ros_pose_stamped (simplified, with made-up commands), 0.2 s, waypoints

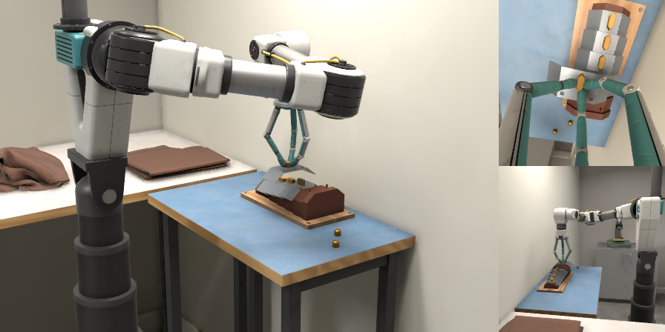R 502 -10 983, 0 0 -100, 96 -27 0, 8, tips 0 -15 198, 7 4 198, -8 4 197. Camera -468 -1450 1486, 49 83 -28, 86 -51 -1
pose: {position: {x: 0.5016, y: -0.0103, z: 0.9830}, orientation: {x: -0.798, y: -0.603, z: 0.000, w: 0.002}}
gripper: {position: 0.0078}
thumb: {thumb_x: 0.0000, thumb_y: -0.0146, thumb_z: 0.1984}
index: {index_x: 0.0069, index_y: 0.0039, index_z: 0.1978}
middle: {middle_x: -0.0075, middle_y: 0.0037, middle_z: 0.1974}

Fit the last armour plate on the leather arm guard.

pose: {position: {x: 0.5341, y: -0.0477, z: 0.9696}, orientation: {x: -0.792, y: -0.610, z: 0.001, w: 0.000}}
gripper: {position: 0.0000}
thumb: {thumb_x: 0.0000, thumb_y: -0.0022, thumb_z: 0.1944}
index: {index_x: -0.0001, index_y: -0.0081, index_z: 0.1928}
middle: {middle_x: 0.0008, middle_y: -0.0044, middle_z: 0.1933}
